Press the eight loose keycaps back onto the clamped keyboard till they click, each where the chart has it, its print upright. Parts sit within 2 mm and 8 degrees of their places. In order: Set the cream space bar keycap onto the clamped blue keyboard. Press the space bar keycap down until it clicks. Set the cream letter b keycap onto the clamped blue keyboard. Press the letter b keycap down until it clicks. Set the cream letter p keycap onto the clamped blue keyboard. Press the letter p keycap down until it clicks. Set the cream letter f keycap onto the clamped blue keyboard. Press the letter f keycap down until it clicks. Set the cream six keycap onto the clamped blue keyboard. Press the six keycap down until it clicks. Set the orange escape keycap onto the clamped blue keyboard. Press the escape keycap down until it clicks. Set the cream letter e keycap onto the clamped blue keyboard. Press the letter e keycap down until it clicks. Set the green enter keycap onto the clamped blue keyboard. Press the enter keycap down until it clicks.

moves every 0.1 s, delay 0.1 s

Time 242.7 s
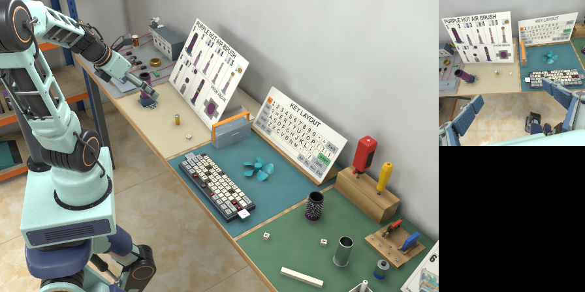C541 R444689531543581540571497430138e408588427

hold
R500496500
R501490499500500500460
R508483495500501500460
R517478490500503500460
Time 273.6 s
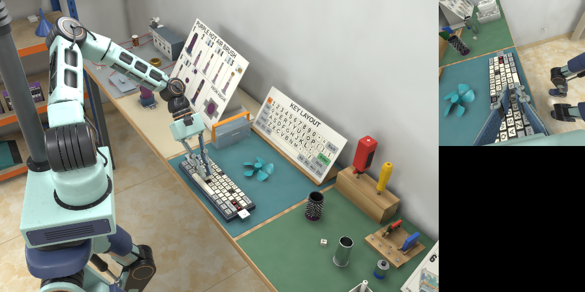C541 R493749503539573443417500444014e396646530

R502503499499500500500
R504506499498500500500
R504508499
R503508499
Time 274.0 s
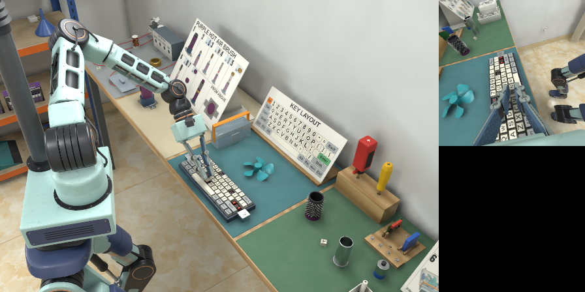C541 R495751502539571442417499444014e397648531

R501506500500499501500
R500505501
R500503500500500500500
R500501500500500500510
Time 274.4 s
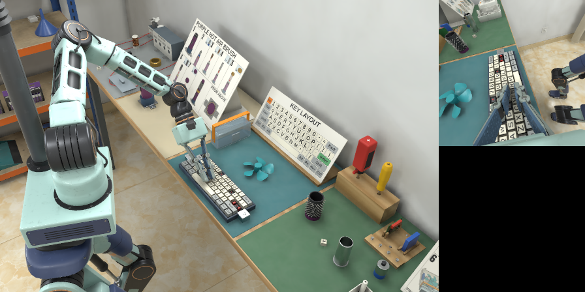C541 R495753502539572442418498443014e399649531

R500499500500500500509
hold
hold
hold
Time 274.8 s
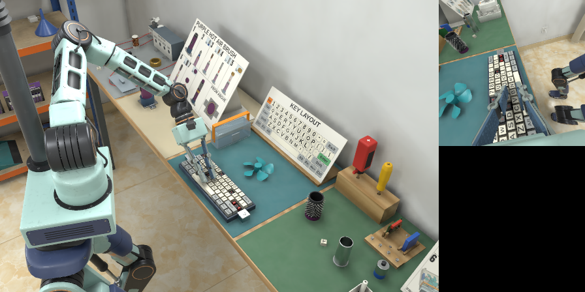C541 R495753502539572442418498443023e399650532

R500498500
R500497500
R500496500
R500497500
hold
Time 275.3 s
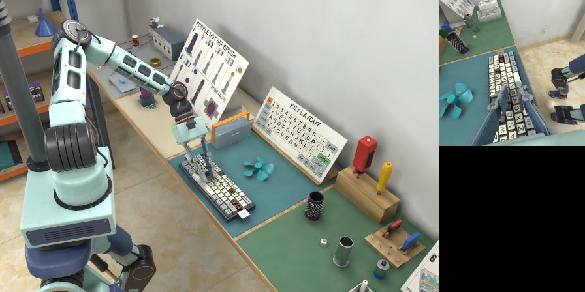C541 R495752502539572442418498443023e399649531

hold
R500501500500500500484
R500502500
R500502500
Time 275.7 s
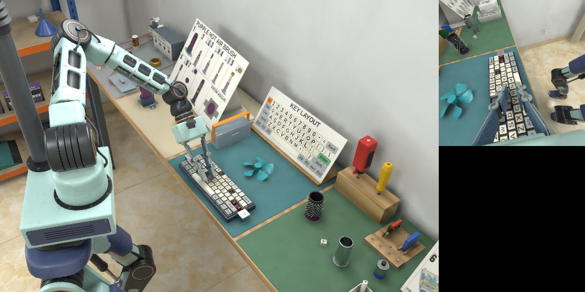C541 R495752502539572442418498443016e399649531

R500502500
R500503500
R500504500
R500504500
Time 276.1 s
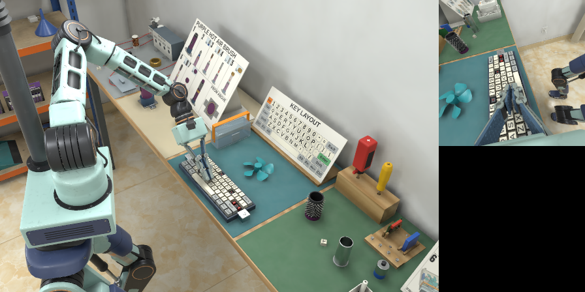C541 R495753502539572442418498443004e399649531

R500504500
R500505500
R500506500
R500507501
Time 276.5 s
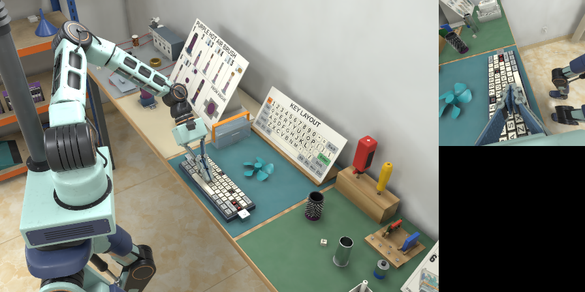C541 R495753502539571442418499443001e399650532

R500508500
hold
hold
R499501501e496500499
R499494503501499501526
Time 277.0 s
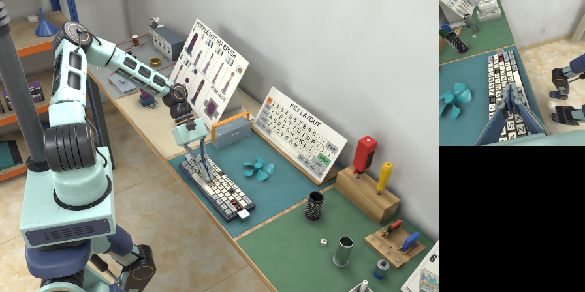C541 R495754502539571441418499443000e399651532

R496486512501498500500
R493480522500497500500
R488483535500495500500
R485489545500493500500e480500495
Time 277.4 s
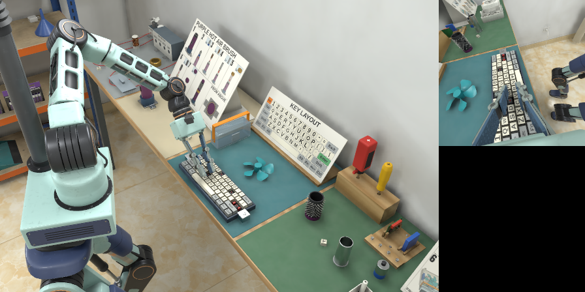C541 R493749508540572443419499441029e395647530

R483494551500492500500e480507497
R483498553500491500500
R483500553500491500500
R483501553500491499500e491511501
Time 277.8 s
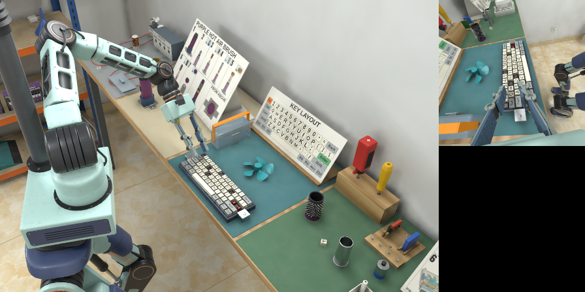C541 R486745529547572449427499432032e388648528

R483501554501491499500e493513502
R483501552501492500500e496513502
R485503545501493500500e499513503
R489505537501494500500e502512504
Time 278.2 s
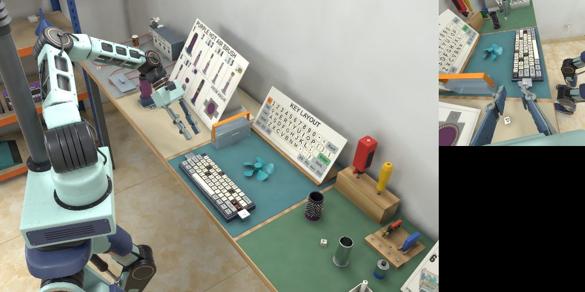C541 R478746552554572455436500423032e385654529

R492509527500495500500e502512503
R495511518500496500500e503510503
R497510510e502507502
R499507504e501504501
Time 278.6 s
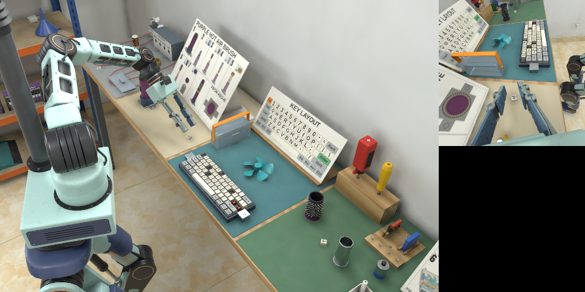C541 R474749565557571459442500418032e386659531

R500505501501500501500e500502500
hold
hold
hold
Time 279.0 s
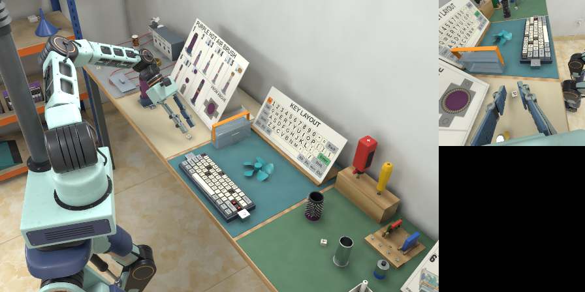C541 R474751566557572460443500418032e387661531

hold
R500503499
R501507499
R502511499
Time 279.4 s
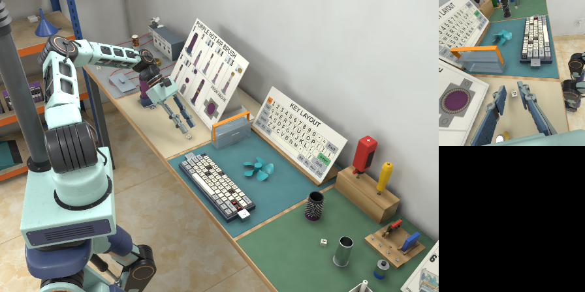C541 R474752565557572460443500418032e387661531

R501512500
R501512500
R501511500
R500508500
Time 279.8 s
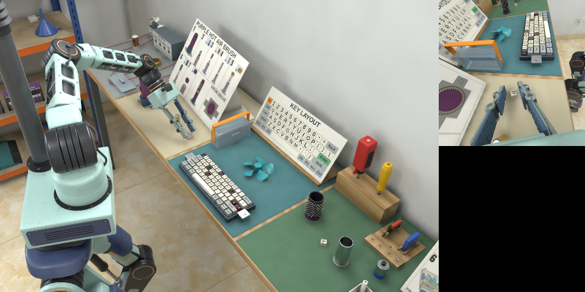C541 R475757565557572460442500418032e388664532

R499505500
hold
R500501500
R500500500500500500475
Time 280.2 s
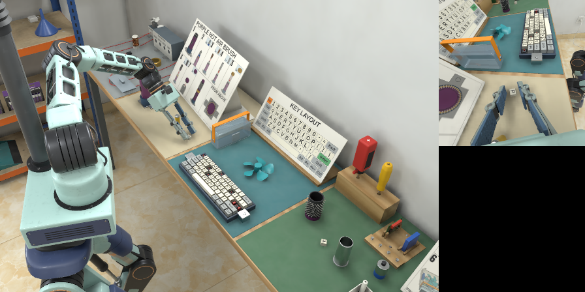C541 R474759565557572460443500418032e388665532

hold
R500500500
hold
hold
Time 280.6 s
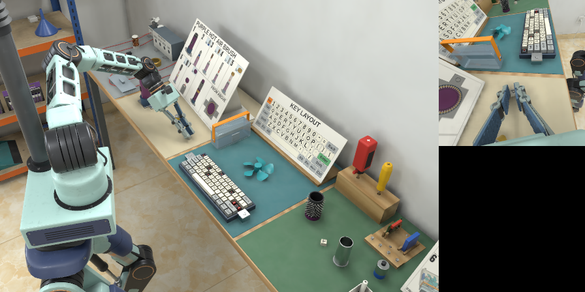C541 R475759565557572460443500418014e388665532

hold
hold
hold
R500497500
R500491500
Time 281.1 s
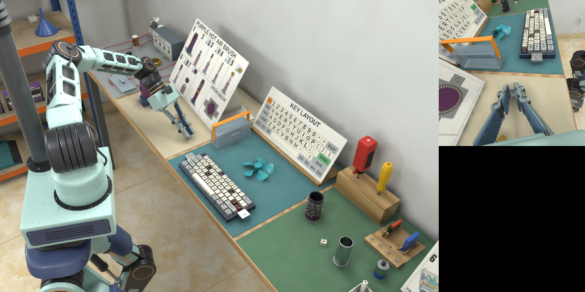C541 R475759565557572460443500418014e388665532

R500481499500501500500
R501472498500503500500e498486497
R504461495500508500500
R506453492499514500500
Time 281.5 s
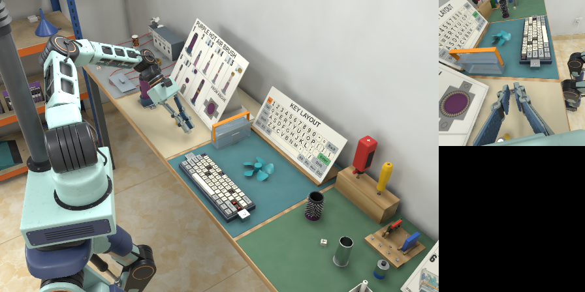C541 R475749564555572459440500420014e387661531

R510452486499522500500
R514457482499529500500e540493507
R516464479499533500500e548500508
R516475478499534500500e552504506
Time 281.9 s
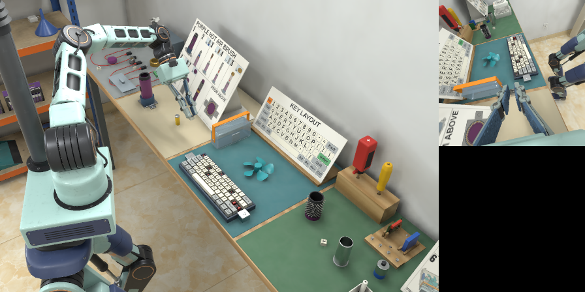C541 R479729558538572442416501446014e398653532

R516482478499534500500e554506503
R516487477500533501500e555505501
R517491476500533501500e554506497
R517494476500534500500
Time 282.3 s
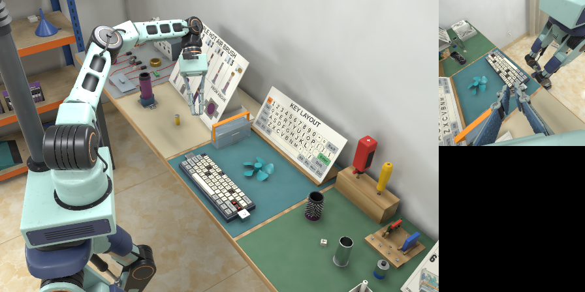C541 R486722549505572431400500493014e420655534

R517497476499534500500
R516499475500533501500
R516501474500533500500e546491482
R515500474500533500500e544483477
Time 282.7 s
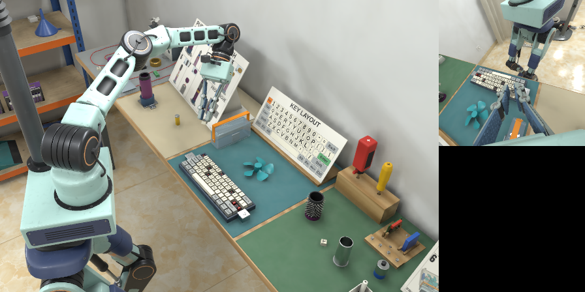C541 R494721538471572437409501542014e442656531

R515499474501533500500e541480474
R515500474501533500500e538479471
R514500474500532500500e534478469
R514500473500532500500e531477467
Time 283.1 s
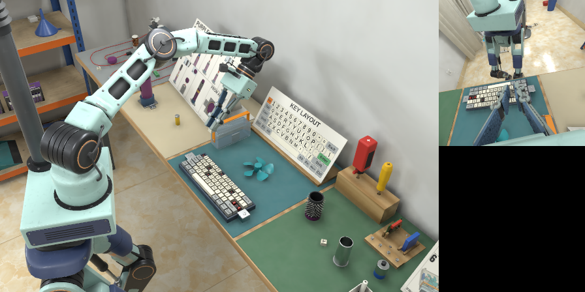C541 R500721527444572459441500581014e461649520

R513500473500533500500e525477467
R513499473500533499500e519480472
R513499473500532499500
R512500473501532500500
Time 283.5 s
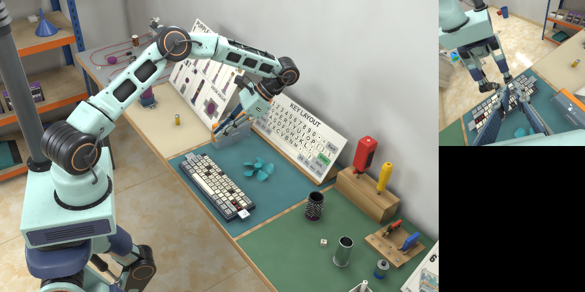C541 R506721515431572491487501599014e472639506

R511503473501533500500
R511505472500532500500
R510509472499532500500e507489481
R510515473500532500500e506493484
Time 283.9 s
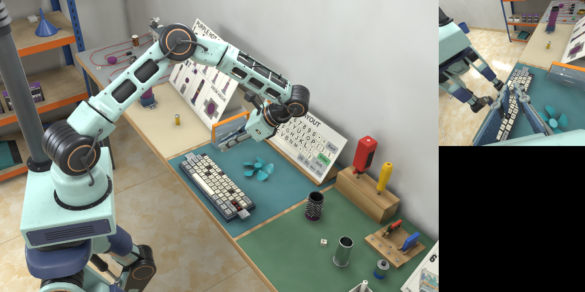C541 R511722503435572525536500593014e478632495

R509524474500532499500e509498485
R509532474500532499500e511502485
R507537480499524500500e513509489
R505538487499516500500e513515494
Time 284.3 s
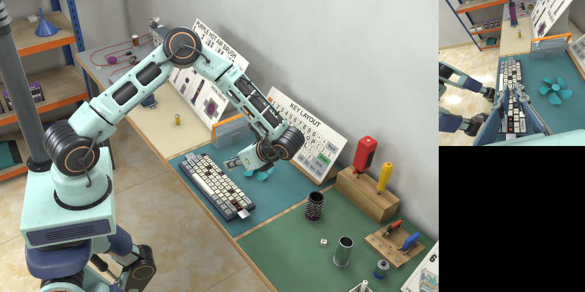C541 R514734492454572552575500566014e482631488

R503532494499509500500e511516498
R501525497499504499500
R500517499
R500510500
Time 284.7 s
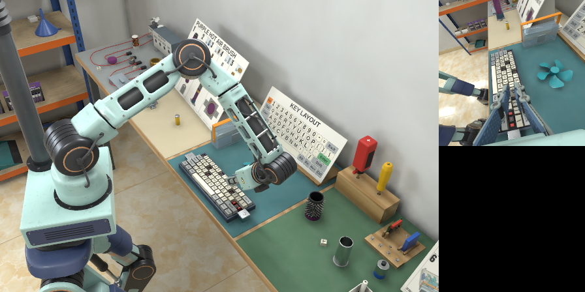C541 R515747489461572557582500557014e487638486

R500504500500500500500
hold
R500500500
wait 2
R499503499
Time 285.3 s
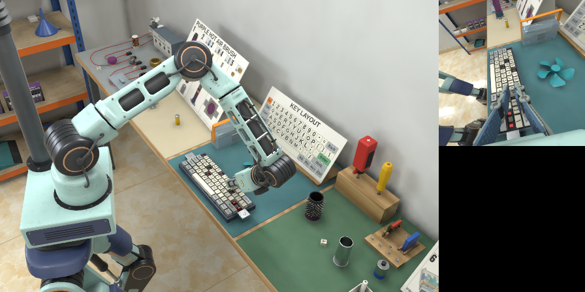C541 R515749489461572557582500557014e488639486

R499506499
R499508499500501501500
R500508499
R500508499499500500500
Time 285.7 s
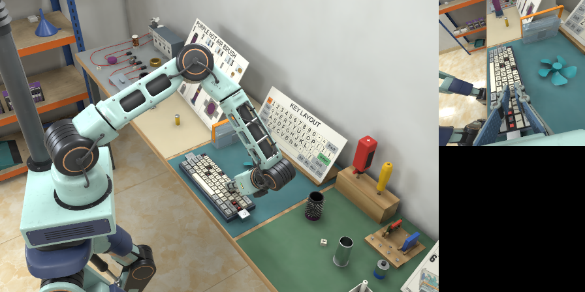C541 R515751489461572557583501556014e489641486

R500507499
R499505500
R500504500
hold
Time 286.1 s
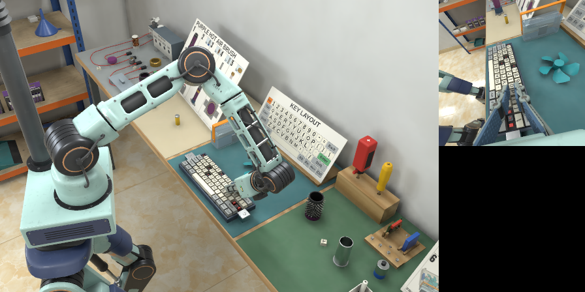C541 R515754488460573556583501556014e490643486

R500501500500500500510
R500500500500500500509
hold
hold
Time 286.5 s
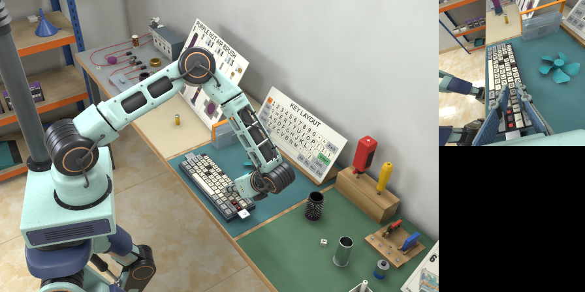C541 R515754488460572556583501556023e490643486

hold
R500499500
R500497500
R500496500
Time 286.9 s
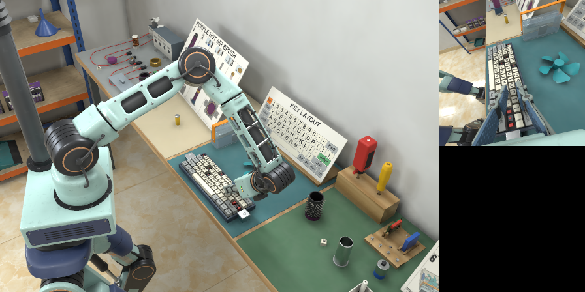C541 R515754488460572556583502556023e490643486

R500497500
hold
R500499500
hold
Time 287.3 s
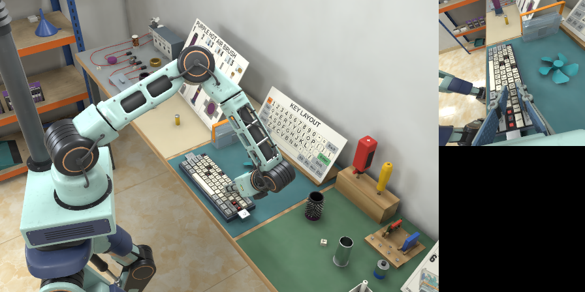C541 R515753488460573556583501556023e489642486

hold
R499502501500500500484
R499503501
R499503501
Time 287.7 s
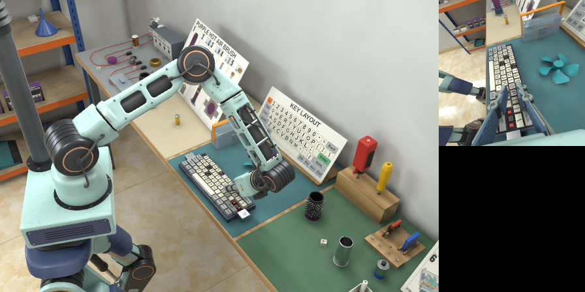C541 R515753489460572556583501556021e489642486

R500502500
R500503500e500504503
R500504500
R500504500
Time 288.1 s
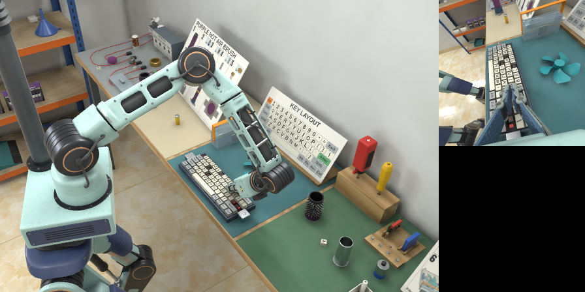C541 R515754489460572556583501556003e490643486

R500505500
R500506500
R500507500
R500509500
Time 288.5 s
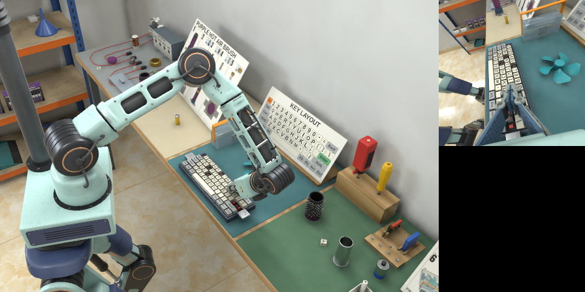C541 R515754489460572557583501556000e490644486

R500509500
hold
hold
R501503499498501500500
R503495497497503500526
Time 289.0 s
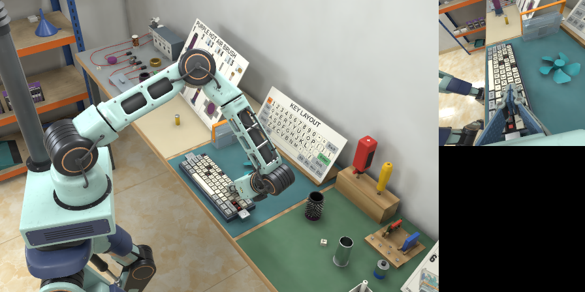C541 R515755489460572557583501556000e490644486

R509487493493508500500
R515480489490514500500
R522481484486521500500e486481508
R526486481484526500500e485485511
